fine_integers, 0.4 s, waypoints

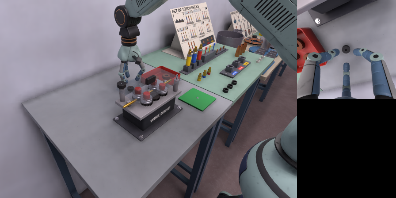R 598 20 69, -1 1 -100, 77 64 0, 42, tips 0 -29 146, 25 14 146, -26 15 146. Base. Camera 68 484 467, 54 -60 -59, -73 -68 3
59849,2031,6881,-13284,-28383,-34,4195,0,-2890,14603,2493,1408,14635,-2554,1456,14598,0,0,0

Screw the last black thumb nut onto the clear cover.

60218,1568,4781,-13082,-28571,-34,4202,0,-2932,14607,2497,1361,14623,-2561,1459,14593,-8,7,0
